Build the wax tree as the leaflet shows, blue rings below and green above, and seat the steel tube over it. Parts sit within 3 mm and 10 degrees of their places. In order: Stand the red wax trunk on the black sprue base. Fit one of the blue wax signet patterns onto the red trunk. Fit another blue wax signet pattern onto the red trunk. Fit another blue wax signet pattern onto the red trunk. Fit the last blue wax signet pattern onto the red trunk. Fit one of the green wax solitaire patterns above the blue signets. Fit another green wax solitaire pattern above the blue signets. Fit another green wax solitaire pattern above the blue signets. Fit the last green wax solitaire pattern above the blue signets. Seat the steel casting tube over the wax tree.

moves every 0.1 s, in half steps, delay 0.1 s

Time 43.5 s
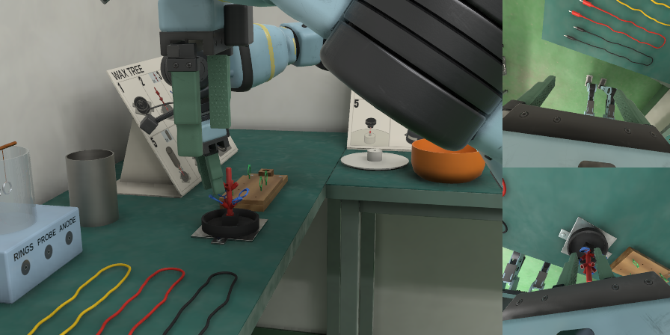C515 R485581532514599504457502590031e546520567 L491535404500600500518500598110e527507342

R525442555499530533500
R539464568498532536500
R547488576496534538500
R550504579496534538500
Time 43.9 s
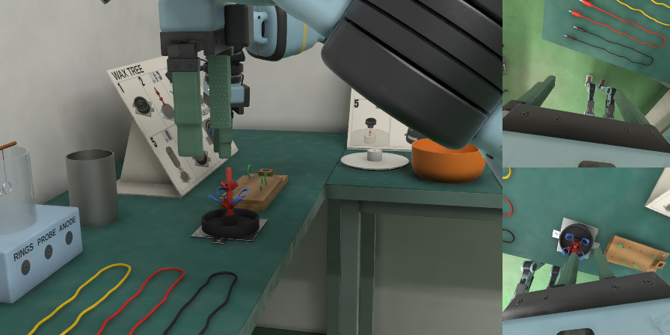C515 R491571545488599503479495598031e567520584 L491535404500600500518500598110e527507342

R551518576496534538500e618556566
R550530574496534538500
R549540571498534536500
R544546564498528531500
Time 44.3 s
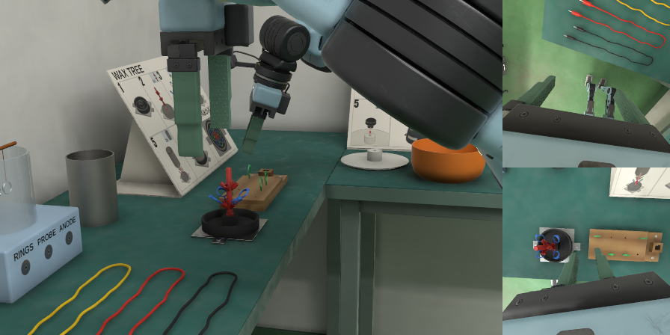C515 R502575561461592507507495600031e593533596 L491535405500600500518500598110e527507342

R537548552498524527500
R524546536498518520500
R514538522499512513500
R509526511500506506500
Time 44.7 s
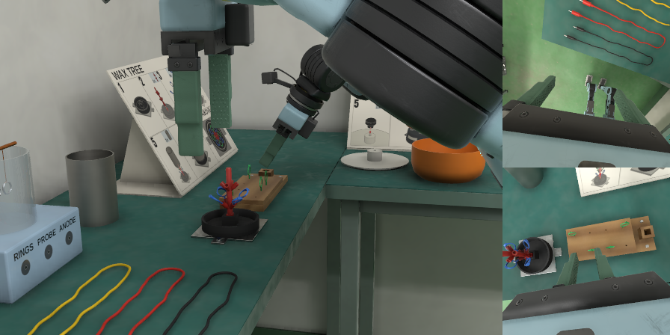C515 R509585571446583514524500597031e608541598 L491535405500600500518500598110e527507342

R503512503
R500504500501500502500
hold
hold
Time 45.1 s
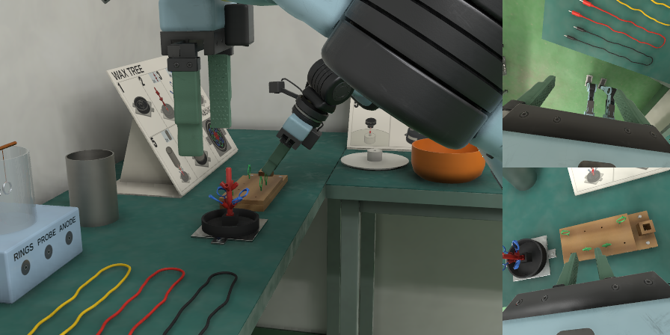C515 R509588572444582515526500597031e609542598 L491535404500600500518500598110e527507342

hold
R494508502
R489516505499502498500
R483526505
R481530506
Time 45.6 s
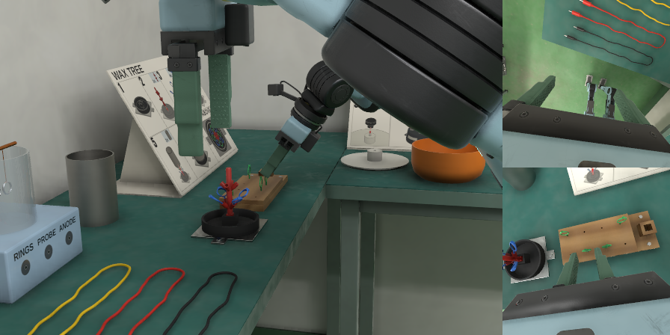C515 R508589573445582515526500596031e608542598 L491535404500600500518500598110e527507342

R483526505
R488518503
R494508502
R498502501
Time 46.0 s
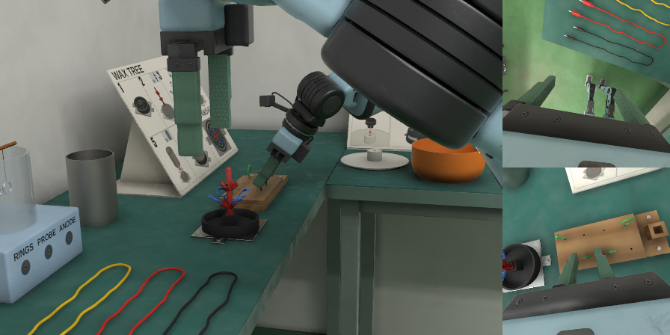C515 R505595574445582515527500596031e604542597 L491535405500600500518500598110e527507342

hold
R500500500501500502496
hold
R500500500500500500500
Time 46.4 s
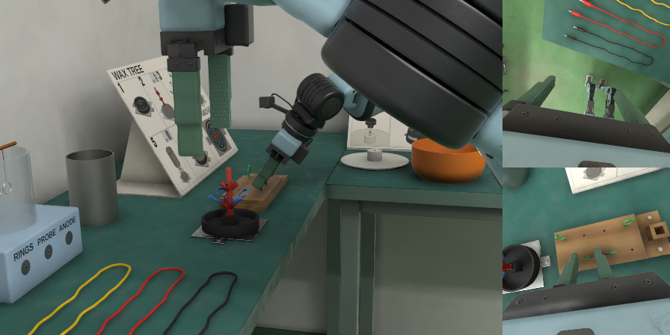C515 R504595574444582515527500596027e604542598 L491535405500600500518500598110e527507342

R500500500499500498496
hold
R500498500500500500496
hold
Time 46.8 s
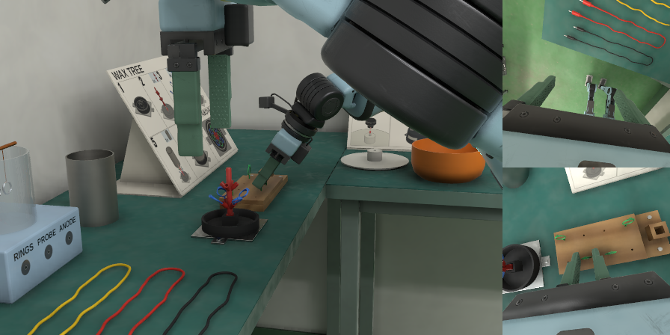C515 R504595574445582515527500596021e604542597 L491535405500600500518500598110e527507342

R500500500500500500496
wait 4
R500492500
R499482498500498500500
R497468488501494497500
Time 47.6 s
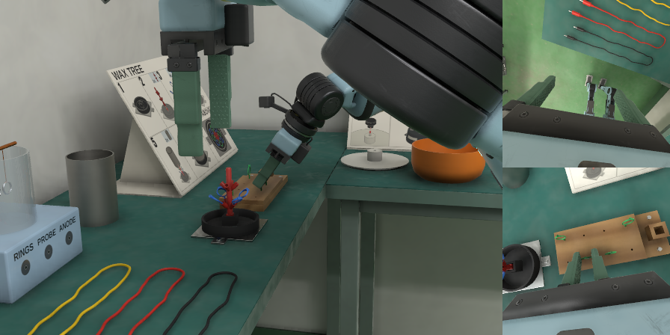C515 R504594574445582515527500596020e604541597 L491535405500600500518500598110e527507342

R492456475503486492500
R484448452508470484500e454468493
R479446435512456476500e433454489
R476450428514448470500e419446482
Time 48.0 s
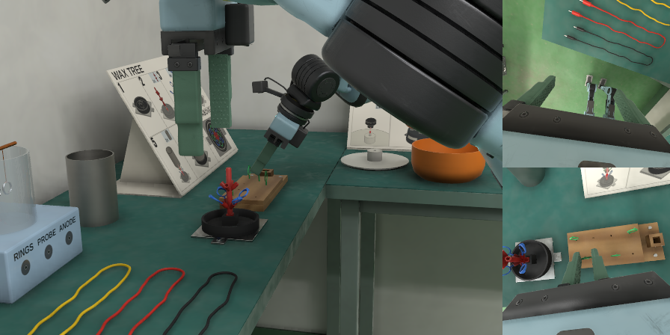C515 R503585568449585511514496599020e599538597 L491535405500600500518500598110e527507342

R478458427516444470500
R478462427517442469500
R480468430515444468500
R479472433515444468500
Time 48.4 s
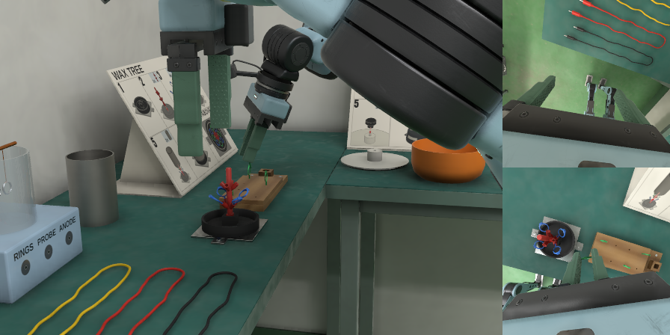C515 R498576552466594504471486595020e581527592 L491535405500600500518500598110e527507342

R478476436514446470500
R477480434514444470500
R477484429516442470500e414468429
R475498430516444470500e415472421
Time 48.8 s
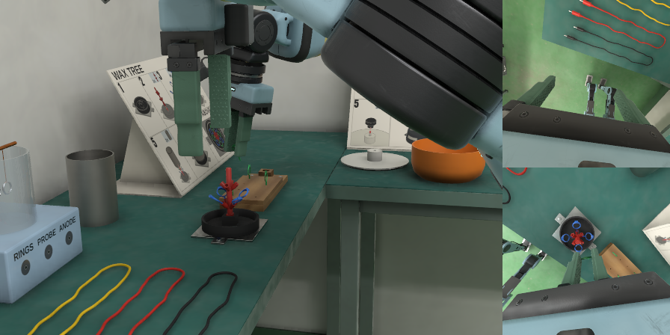C515 R493570536491599505427490567020e557518576 L491535405500600500518500598110e527507342

R476514436514448472500
R482530456512456478500
R490538480508468484500
R497532497504480490500
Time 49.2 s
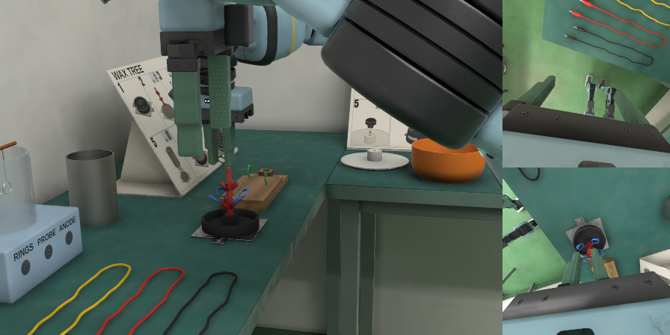C515 R488574524507599514407501536020e544518563 L491535404500600500518500598110e527507342

R501520502502490495500
R501510502502496499500
hold
hold
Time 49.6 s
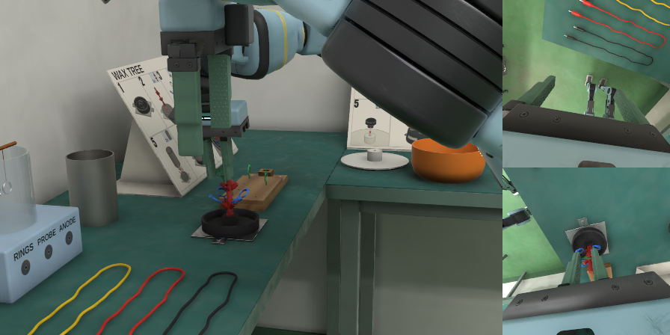C515 R488578524509598517404504529020e543519563 L491535405500600500518500598110e527507342

hold
R501502502499500498500
R502506504
R503508507501502497500
R504510509501502497500
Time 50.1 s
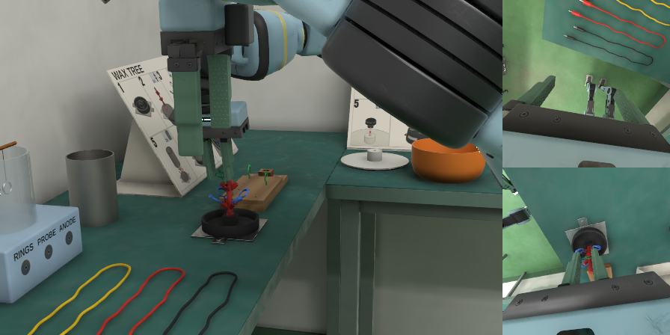C515 R489578524510598517404505529020e543520563 L491535404500600500518500598110e527507342

R504510509
R504510509
R502510510
R502512510
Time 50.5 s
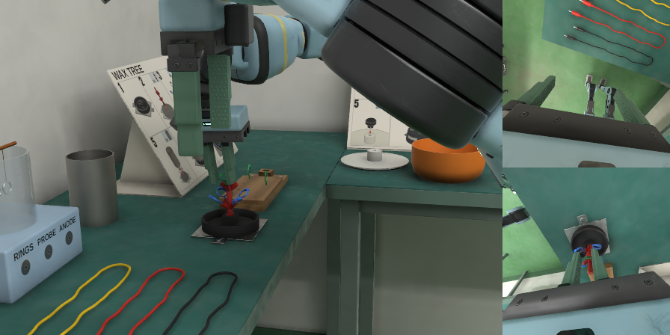C515 R489580527511598517405506530020e544521564 L491535404500600500518500598110e527507342

R503510507
R502506504
hold
hold
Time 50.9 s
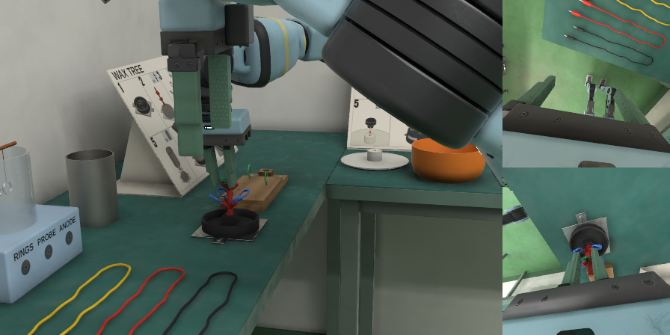C515 R490582528511598517405505530020e544522565 L491535404500600500518500598110e527507342

R502504504499500498511
hold
R501504502500500500500
hold
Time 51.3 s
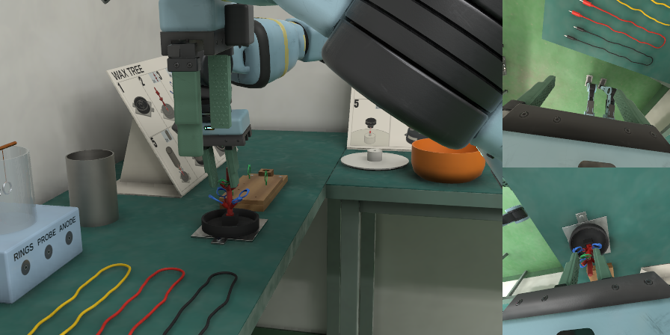C515 R490582528512598517405506530031e544522565 L491535405500600500518500598110e527507342

R500496500
R499490503500498500500
R501484508503494501500
R505482528506486504500e519482514
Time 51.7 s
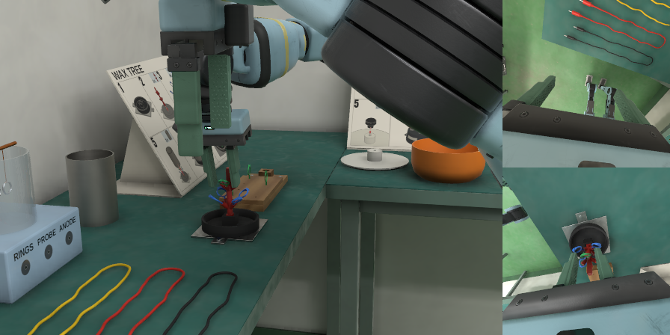C515 R490581528511598517404506529031e545521566 L491535404500600500518500598110e527507342

R513482551509474505500
R517490573514460507500
R522500588518450512500
R521502593521444513500
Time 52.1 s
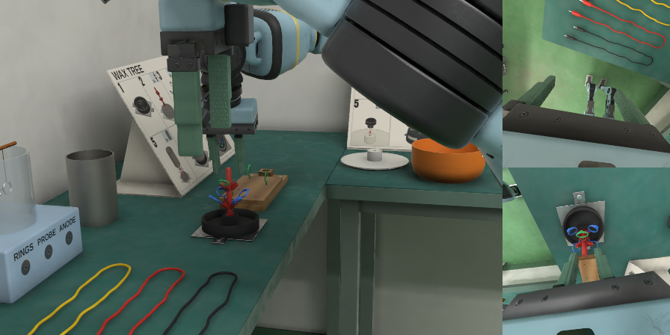C515 R492578538503597525401500511031e551519572 L491535404500600500518500598110e527507342

R520504589521440513500e582510561
R518506586521440513500e587514557
R519506581521440513500
R517506577521440513500
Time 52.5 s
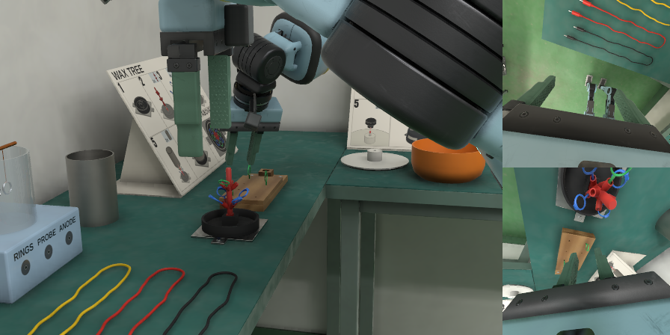C515 R497579560476590535408491461031e574524588 L491535404500600500518500598110e527507342

R517508577521440515500e609558548
R518510579521440515500
R519514583523438514500
R520518580521442513500
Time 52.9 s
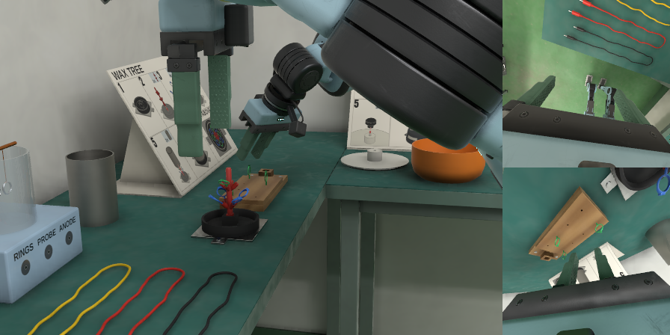C515 R500581578450580532437491423031e599537597 L491535405500600500518500598110e527507342

R520520574518450512500
R516522560515462509500
R512522545511472506500
R507518527506482504500
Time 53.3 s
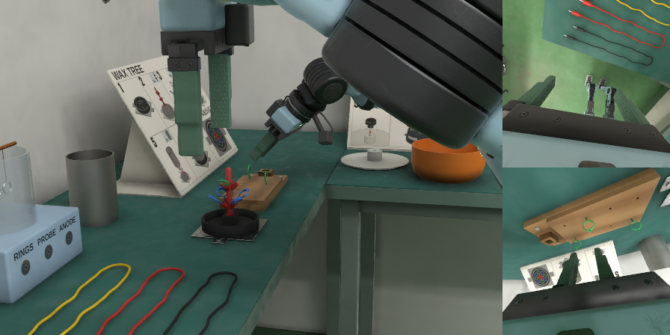C515 R504585591435573523464497407031e614544597 L491535405500600500518500598110e527507342

R504514516503490503500
hold
hold
hold
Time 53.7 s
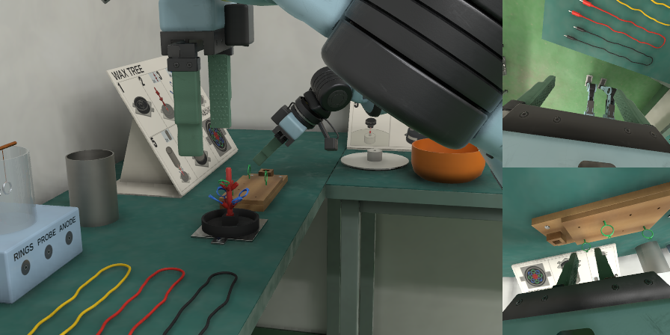C515 R505588596432571519473500404031e618546597 L491535404500600500518500598110e527507342

R494508500
R486516504
R479524507
R475526508
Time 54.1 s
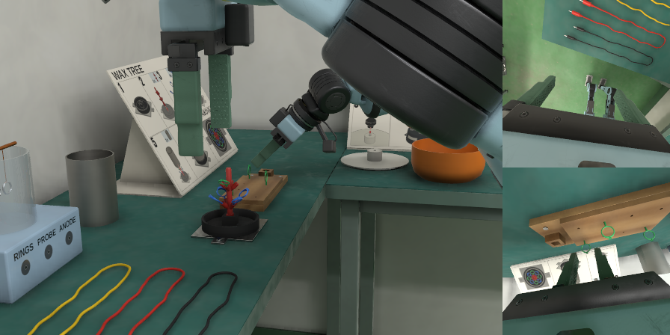C515 R503590596432571519473500404031e615545597 L491535404500600500518500598110e527507342

R479522507
R484516504
R492508501
hold
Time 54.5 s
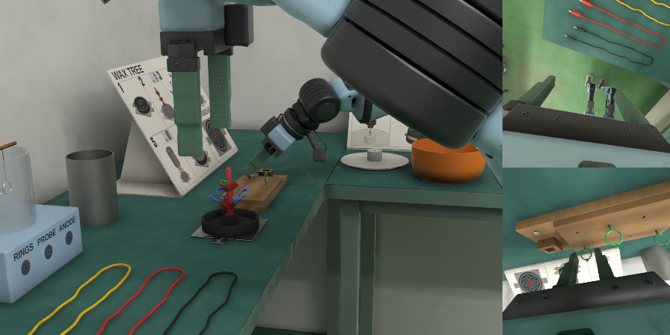C515 R499595597432571519473500404031e611544597 L491535405500600500518500598110e527507342

hold
R500500500500500500496
hold
hold
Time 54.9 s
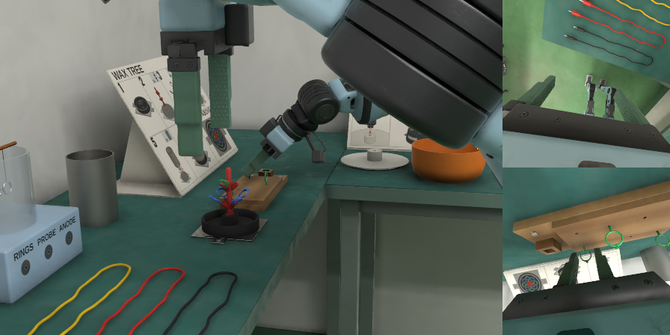C515 R499595597432571519473500404027e611544597 L491535405500600500518500598110e527507342

R500500500500500500496
hold
R500500500500500500496
hold
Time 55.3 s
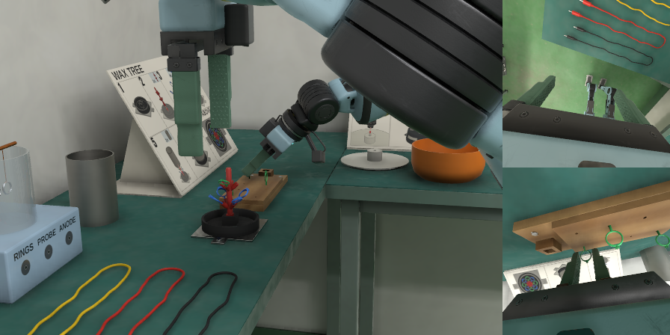C515 R499595597432571519473500404020e611544597 L491535404500600500518500598110e527507342

R500500500500500500496
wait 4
R500492500
R500482500
R501470491495506498500
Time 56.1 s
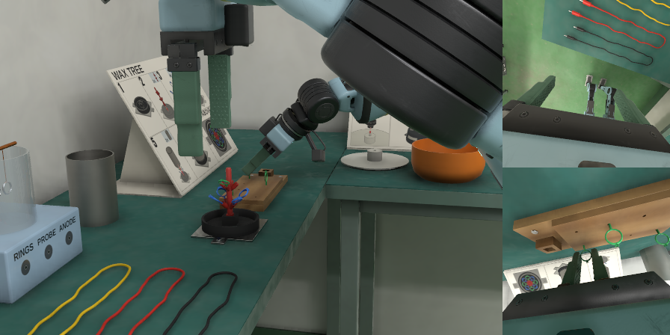C515 R499594597432571519473500404020e611544597 L491535405500600500518500598110e527507342

R498460479490516496500
R495456461484532492500
R495460446478546488500
R495466437472554486500e428458493
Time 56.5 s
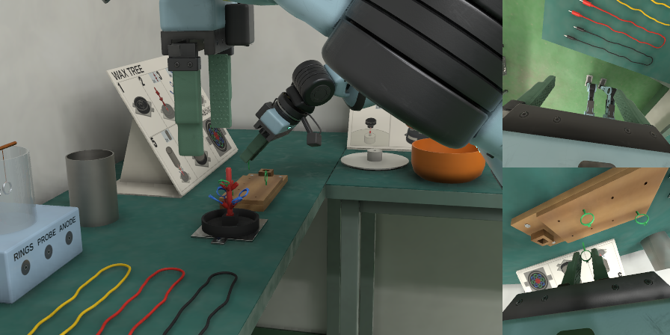C515 R498584589441577524452491413020e604540597 L491535405500600500518500598110e527507342

R496474439472556484500e419448488
R495478441471556482500e422452485
R496484443470556484500
R497484441470556484500
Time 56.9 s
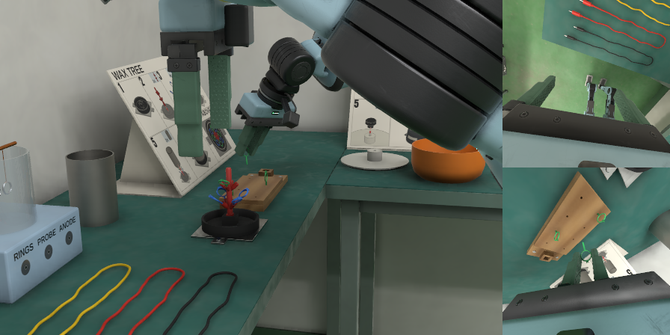C515 R497579576462589526419482444020e588531594 L491535404500600500518500598110e527507342

R496486439470556484500
R495488435470558484500
R493490431470558484500
R493494427470556484500e445480471
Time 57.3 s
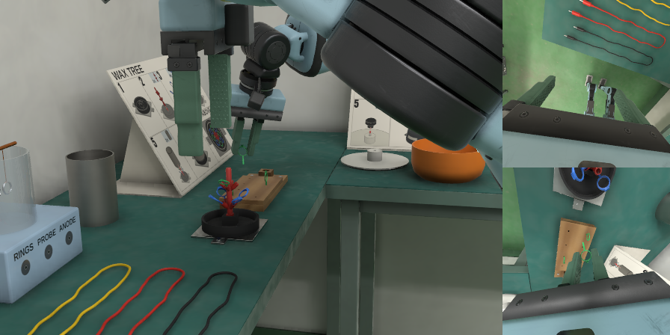C515 R497577564481596518403484481020e577526590 L491535404500600500518500598110e527507342

R493496427470554486500e449484471
R492502434476546488500e460494478
R491508443481536491500e466498480
R493508462487522495500
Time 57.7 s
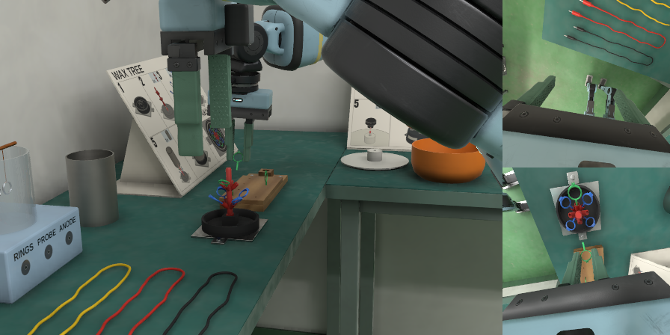C515 R495577547496600502403496523020e564523583 L491535404500600500518500598110e527507342

R495508478492512497500
hold
R499502498
R500500500500500500500
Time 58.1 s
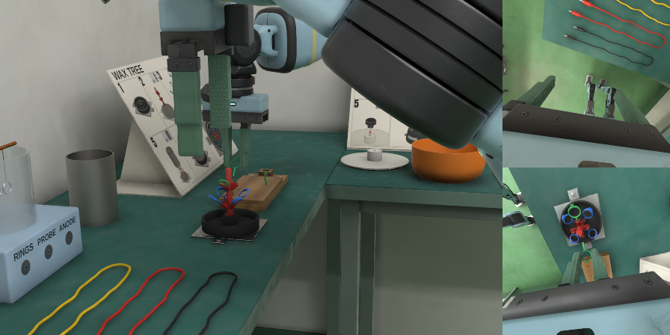C515 R494578544498600499404499529020e563523582 L491535404500600500518500598110e527507342

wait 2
R499502498501502502500
R498504494501504502500
R499506492501504502500
R498508490
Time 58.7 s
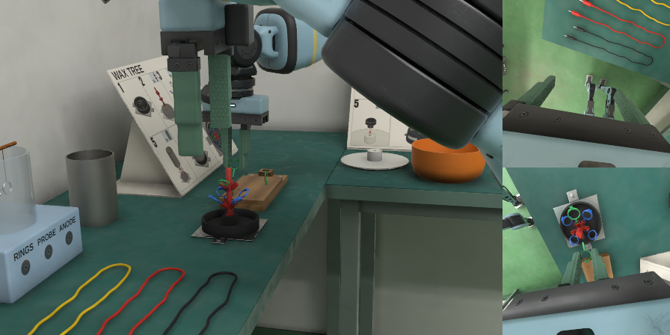C515 R494579543497600499405497531020e562524582 L491535404500600500518500598110e527507342

R498508490
R496510491
R496510491
R499510492
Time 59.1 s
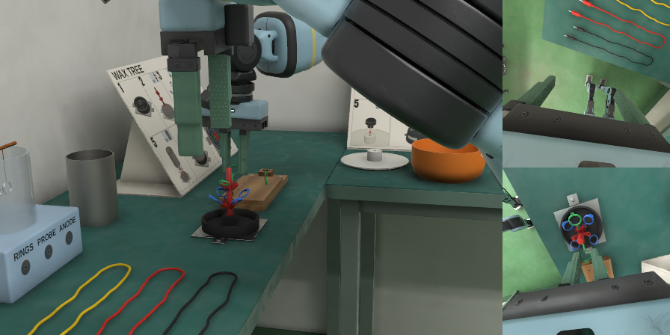C515 R494580542497600499405497531020e561524581 L491535404500600500518500598110e527507342

R500506494
R498504494
R498504496
hold
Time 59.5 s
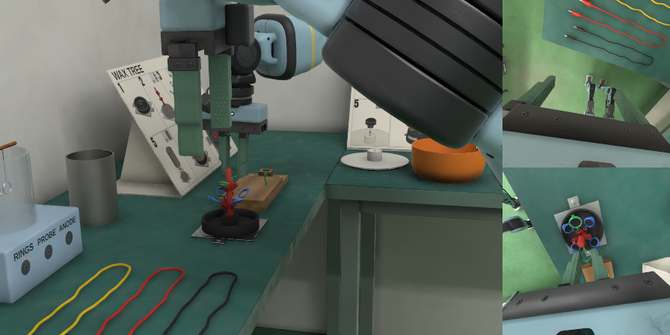C515 R493581540497600499405497531020e560524581 L491535405500600500518500598110e527507342

hold
R500502500500500500511
hold
R500502500
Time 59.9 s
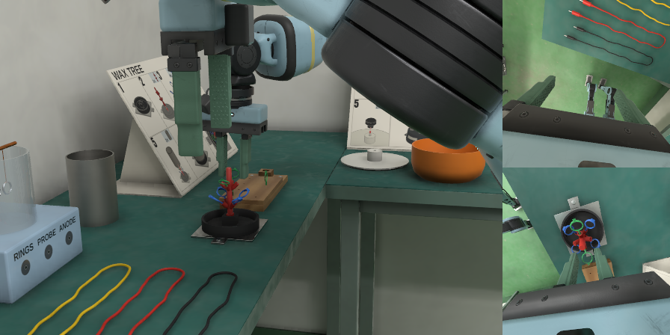C515 R493582540497600499405497531031e560525581 L491535404500600500518500598110e527507342

hold
R500498500
R501490502500498500500
R503482507500494500500
R510476524500482500500
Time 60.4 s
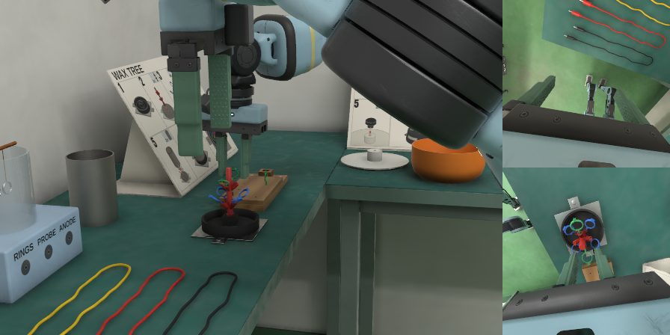C515 R493581540497600499405497531031e560524581 L491535404500600500518500598110e527507342

R515474541500466500500e528494516
R519480555502450499500e534498520
R524490564502438499500e538506523
R524500564502434499500
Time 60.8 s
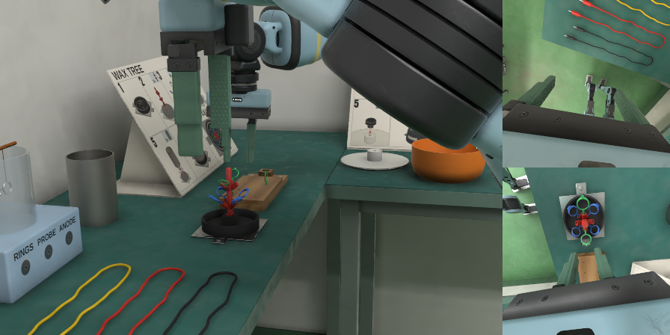C515 R496576548497600499400497506031e566524584 L491535404500600500518500598110e527507342

R523506560502434499500
R521510556501434497500
R519512555504434498500
R519514555502434499500
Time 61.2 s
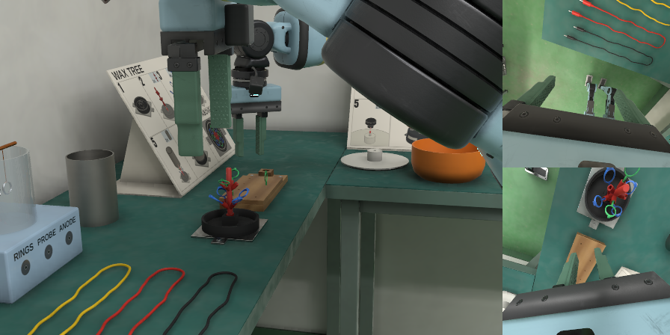C515 R502577563498600498412498452031e575528590 L491535405500600500518500598110e527507342

R521518556502434499500e530514514
R522522558502434499500e531512513
R522526558502436499500e529514512
R519532551502444499500e524516510
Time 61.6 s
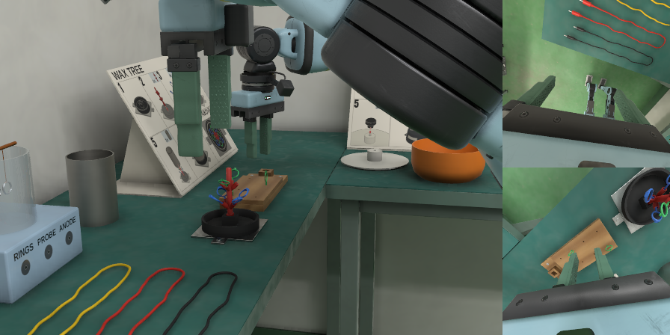C515 R506581576499600499446499416031e582532593 L491535405500600500518500598110e527507342

R515534541502454499500e518516508
R508526525502470499500e510510504
R503516512500484500500
R502506504500494500500
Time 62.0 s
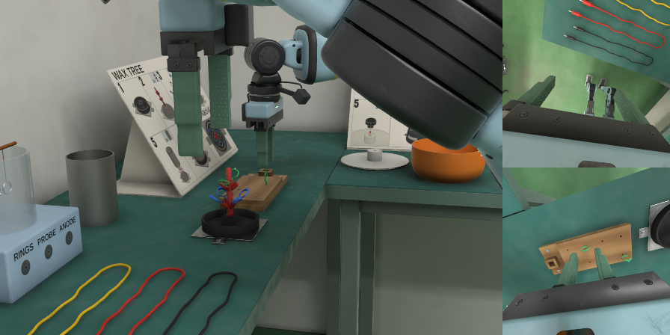C515 R509588583500600499473499404031e585534594 L491535405500600500518500598110e527507342

hold
R500500500
hold
R500502500
R500508500
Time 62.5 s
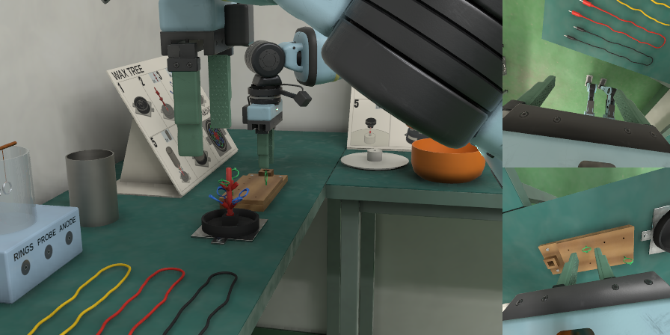C515 R509588583500600499474499403031e585534594 L491535404500600500518500598110e527507342

R500514500
R500524500
R500532500
R500528500
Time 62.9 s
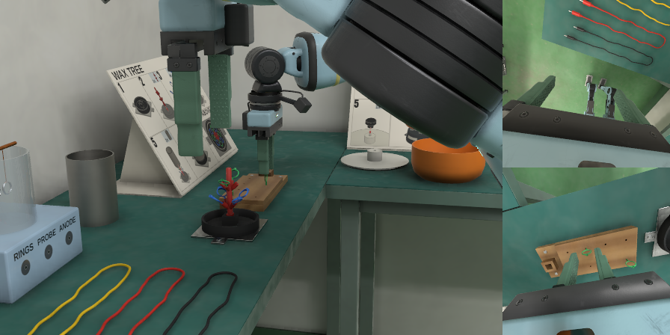C515 R509593583500600500474500404031e585536594 L491535404500600500518500598110e527507342

R500518500
R499508498
hold
R500500500
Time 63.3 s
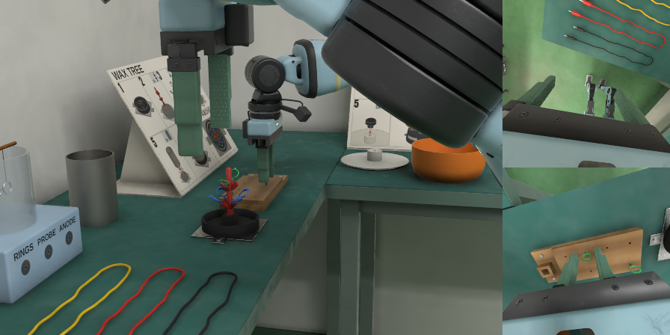C515 R509596583500600499474499404031e585536594 L491535405500600500518500598110e527507342

R500500500500500500496
hold
R500500500500500500496
R500500500500500500496
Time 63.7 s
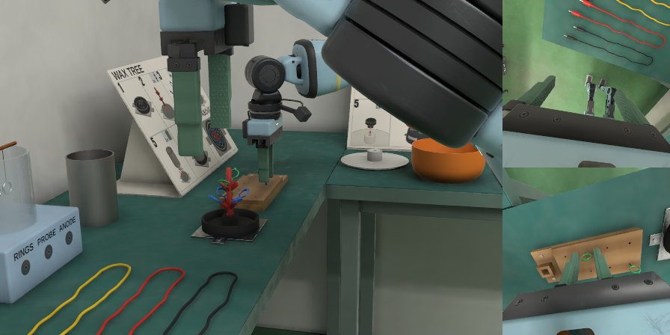C515 R509596583500600499474499404025e585536594 L491535404500600500518500598110e527507342

R500500500500500500496
R500500500500500500496
R500500500500500500496
hold
hold
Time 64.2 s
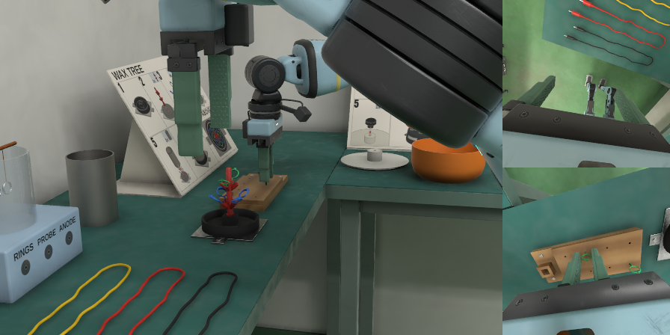C515 R509596583500600499474499404020e585536594 L491535404500600500518500598110e527507342

hold
R500494500
R501484497
R499470487502500504500
R495460472502500510500
R492458449504500520500
